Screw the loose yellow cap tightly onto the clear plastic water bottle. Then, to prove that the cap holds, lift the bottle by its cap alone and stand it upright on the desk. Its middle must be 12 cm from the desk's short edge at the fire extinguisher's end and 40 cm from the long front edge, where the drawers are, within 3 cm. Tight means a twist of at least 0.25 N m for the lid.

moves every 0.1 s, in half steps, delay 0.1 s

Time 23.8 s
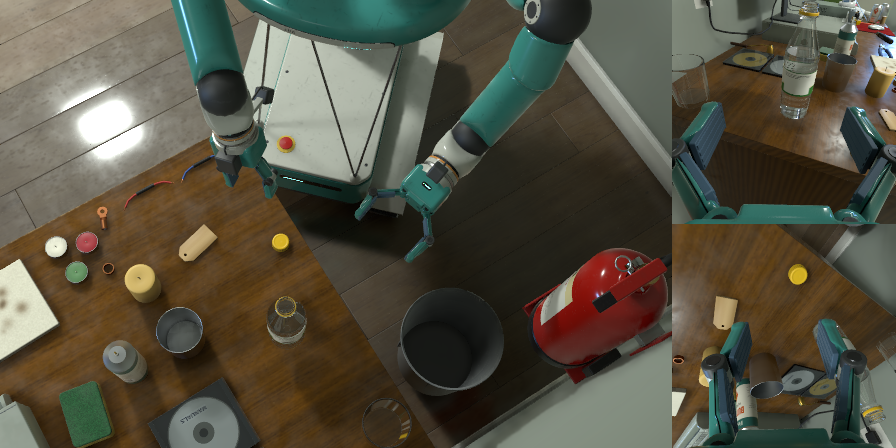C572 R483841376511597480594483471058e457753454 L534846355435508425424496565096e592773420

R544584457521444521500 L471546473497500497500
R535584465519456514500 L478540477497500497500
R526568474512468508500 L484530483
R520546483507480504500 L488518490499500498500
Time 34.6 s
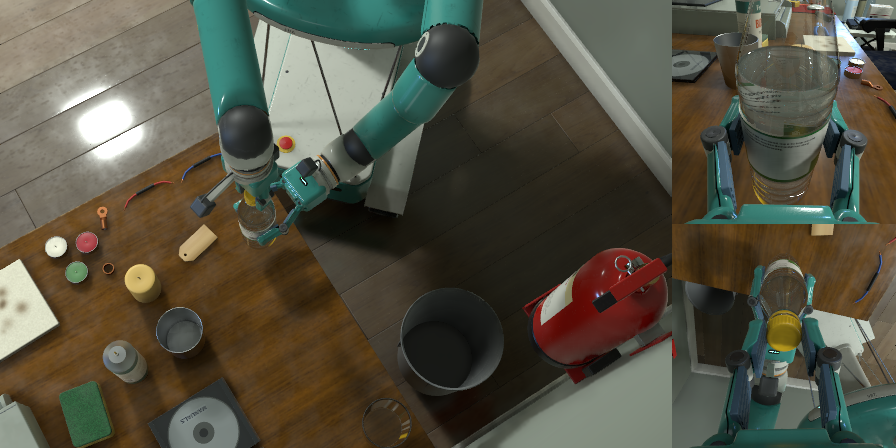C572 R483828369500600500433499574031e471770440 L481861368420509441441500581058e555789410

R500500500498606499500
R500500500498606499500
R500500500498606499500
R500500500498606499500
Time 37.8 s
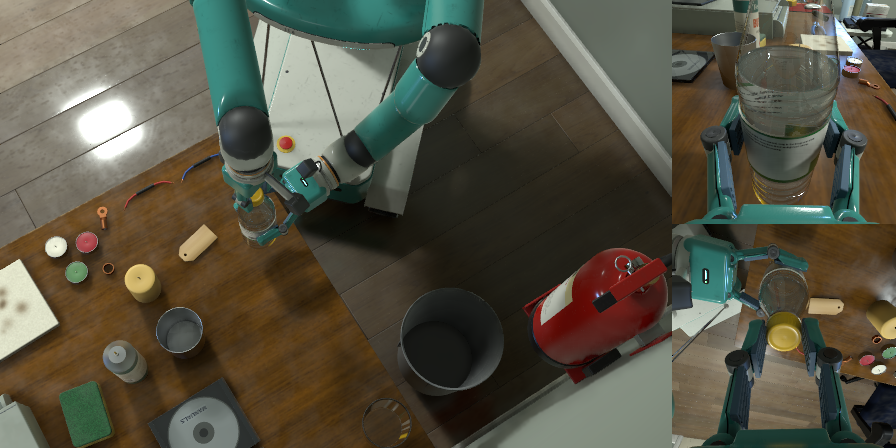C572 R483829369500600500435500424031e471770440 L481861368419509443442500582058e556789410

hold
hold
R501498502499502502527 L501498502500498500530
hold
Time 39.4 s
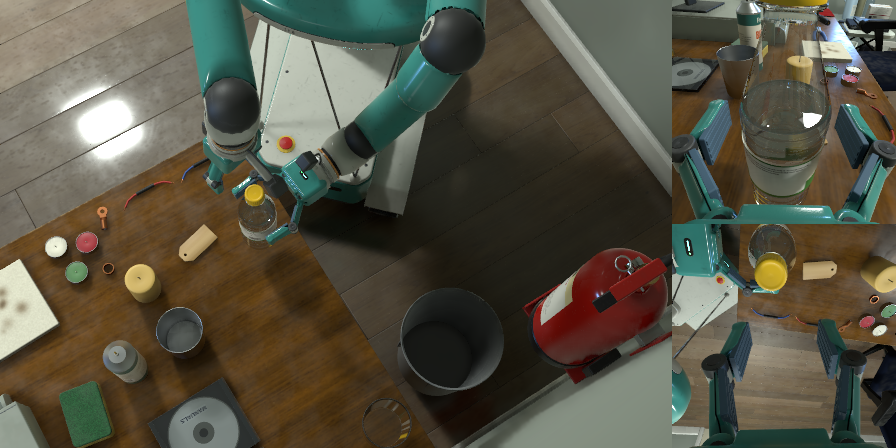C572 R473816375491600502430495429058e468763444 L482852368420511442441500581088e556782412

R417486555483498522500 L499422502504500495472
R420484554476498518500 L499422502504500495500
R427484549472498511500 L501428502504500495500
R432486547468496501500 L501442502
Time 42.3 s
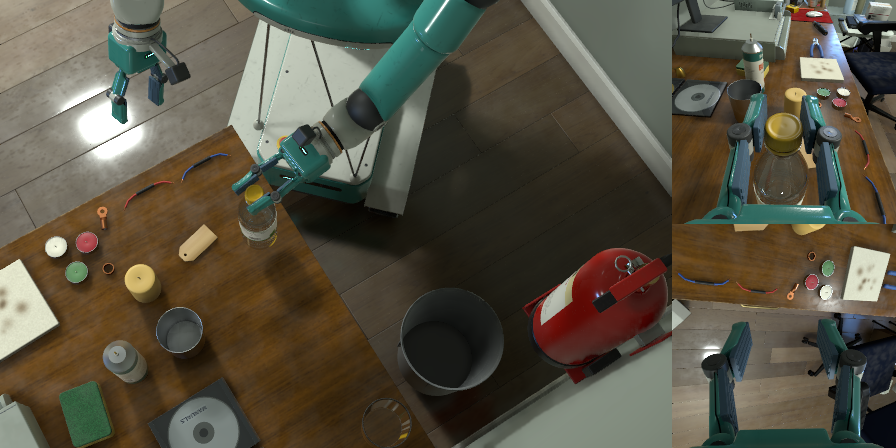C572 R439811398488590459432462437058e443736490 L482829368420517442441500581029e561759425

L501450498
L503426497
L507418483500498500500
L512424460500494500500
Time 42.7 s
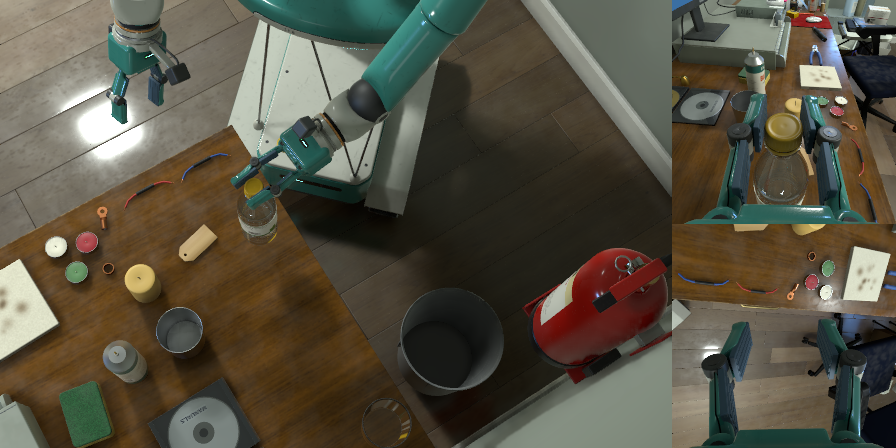C572 R439811398488591459432462437058e443736490 L482818367421518442441500581029e563754430

L519446437498490501500
L523472421498488501500
L525490416500488500500
L525494414500488500500
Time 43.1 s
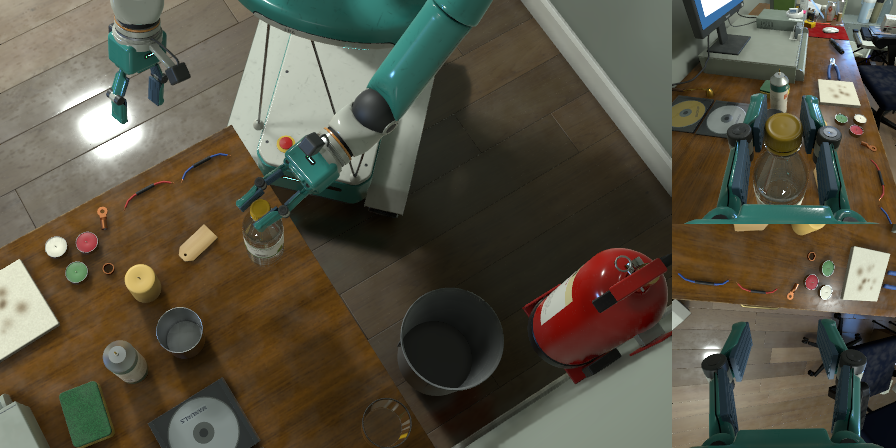C572 R439811398488590459432462437058e443736490 L486810353425518437436500576029e566752432

L526494412498488499500
L526496412498486501500
L525504416499486502500
L523518421500488500500
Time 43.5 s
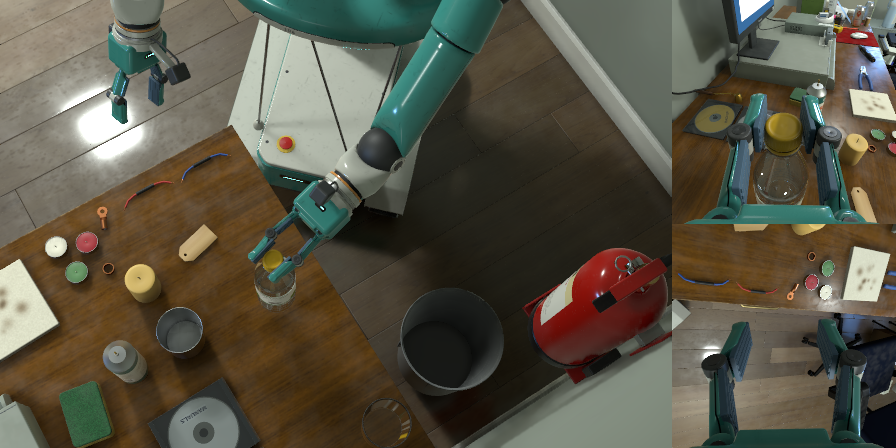C572 R439811398488590459432462437058e443736491 L491810333431517430429500570029e565759425

L521538435500490500500
L514562458500492500500
L506568481
L501554496
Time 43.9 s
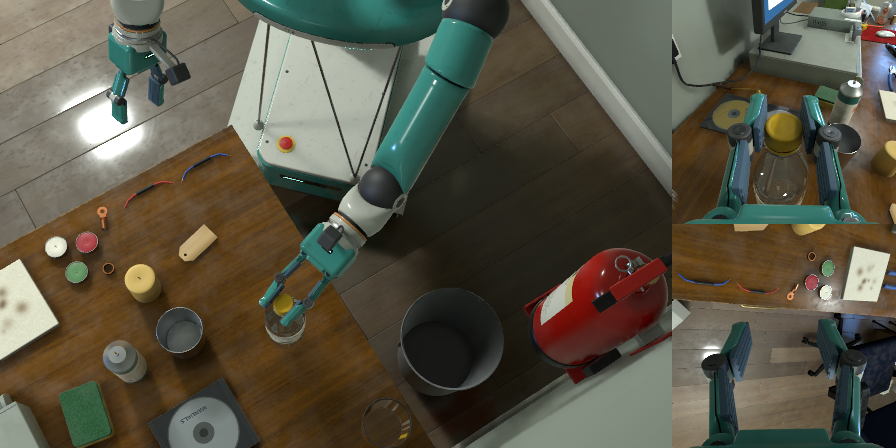C572 R439811398488590459432462437058e443736491 L495821321435518426425500566029e562770418

L501536502
L501524502
L499514502
hold
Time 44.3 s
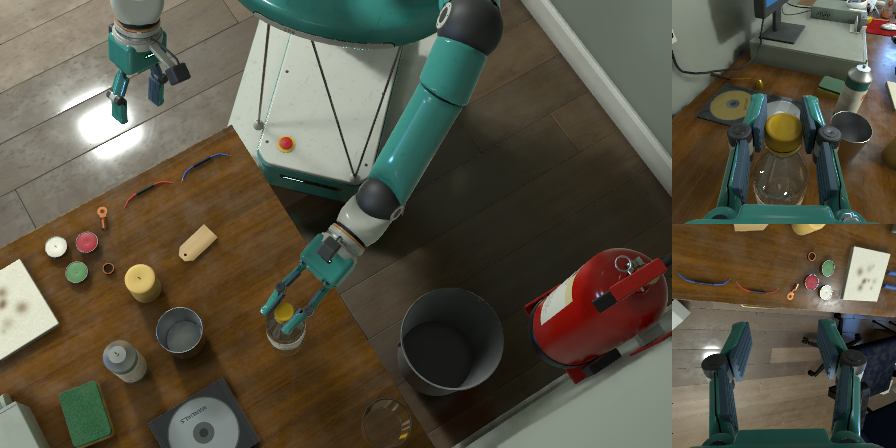C572 R439811398488590459432462437058e443736490 L495829320436518426424500565029e561776414

hold
L501500504500500500528
hold
L499500502
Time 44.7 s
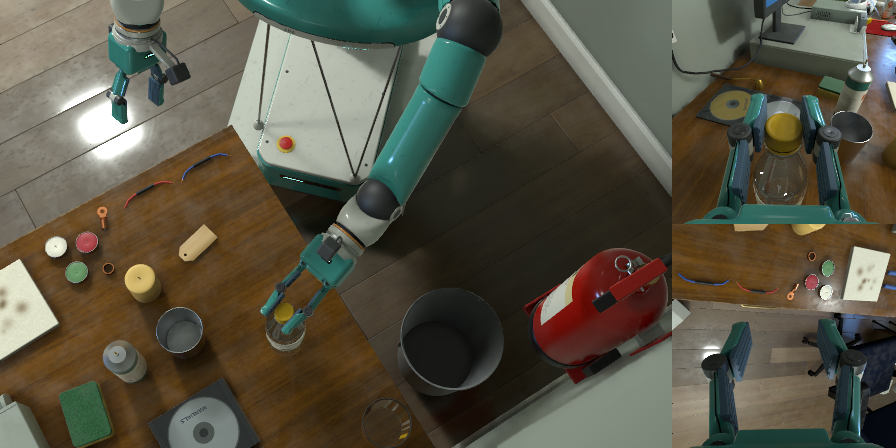C572 R439811398488590459432462437058e443736490 L495829320436517425424500565030e561777414

hold
hold
hold
L503496505500500500522
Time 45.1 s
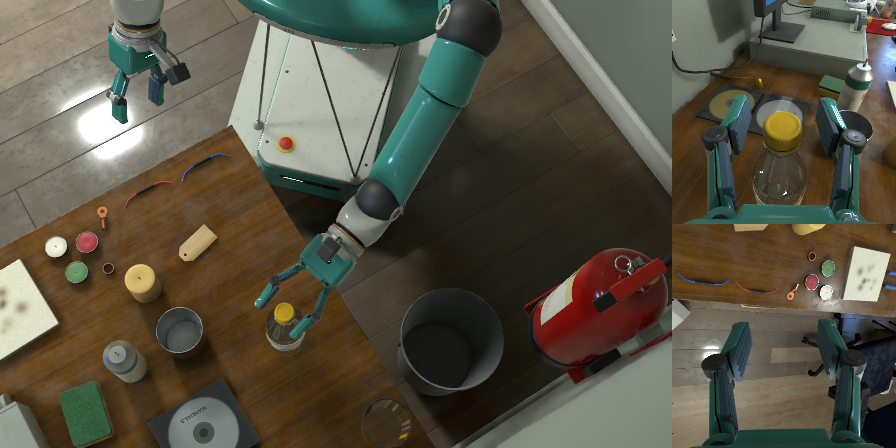C572 R439811398488590459432462437058e443736490 L495829320436517426424500565057e561777414

L511492514
L524484526
L538476542
L548470556
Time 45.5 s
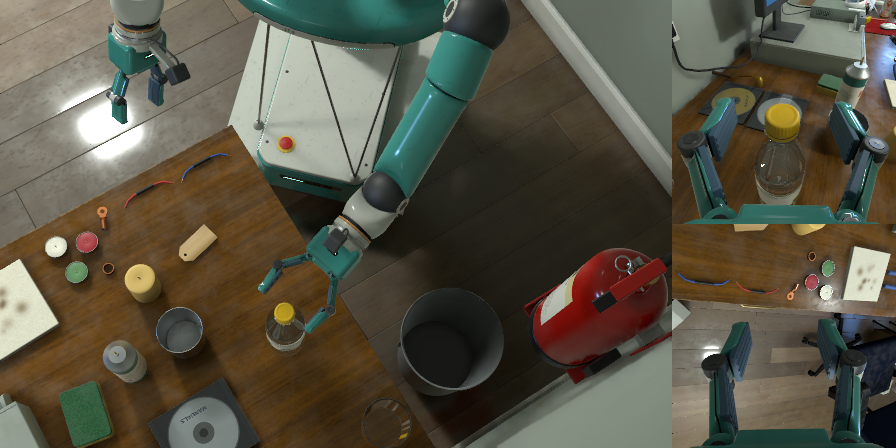C572 R439811398488591459432462437058e443736490 L498828324436517426424500565079e563774416

L556466566
L559464569
L556466566
L550472558
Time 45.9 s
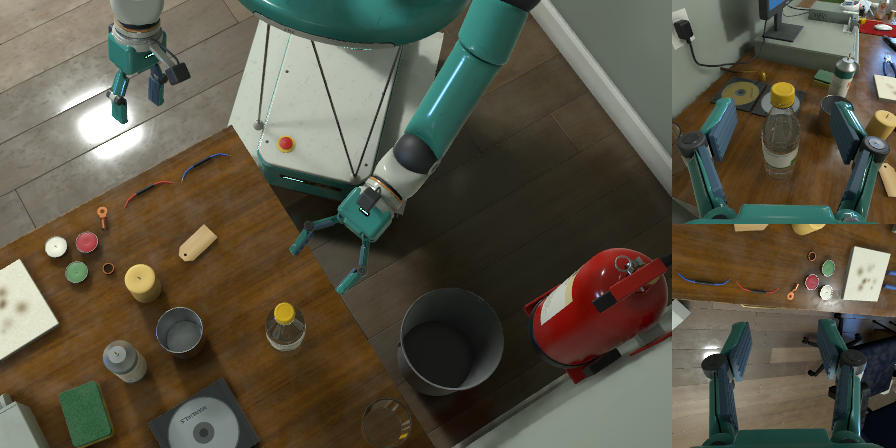C572 R439811398488591459432463437058e443736490 L510821338436517425424500565079e573761424

L537478544
R500498500 L527484529
L513490514
L503496505
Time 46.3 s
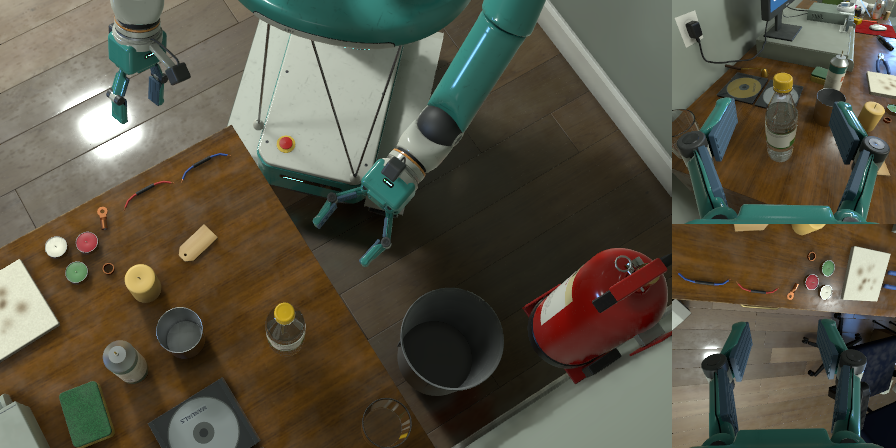C572 R439811398488591459432462437058e443736490 L518817347436517425424500565079e580754431

hold
hold
hold
hold
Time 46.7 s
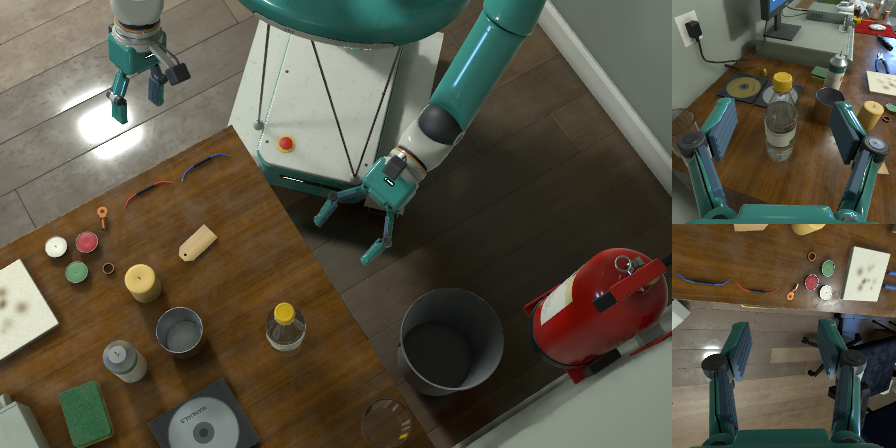C572 R439811398488590459432462437058e443736490 L517817347436517426424500565079e581753431

hold
hold
hold
hold
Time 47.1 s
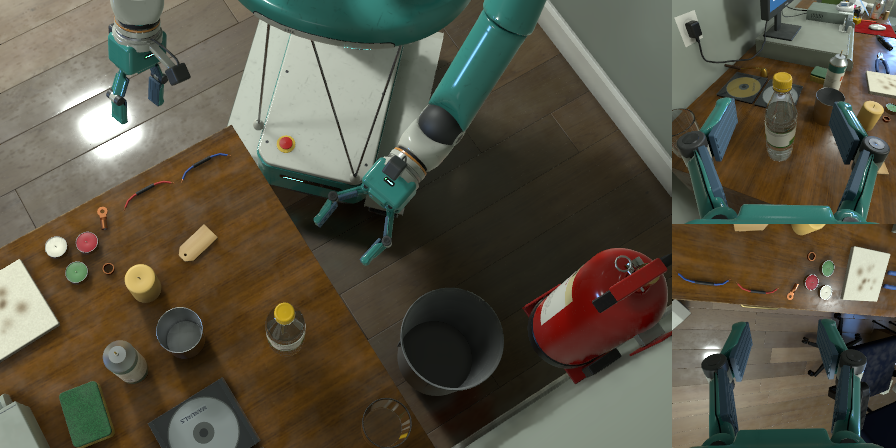C572 R439811398488590459432462437058e443736490 L517817347436517426424500565079e581753431

done
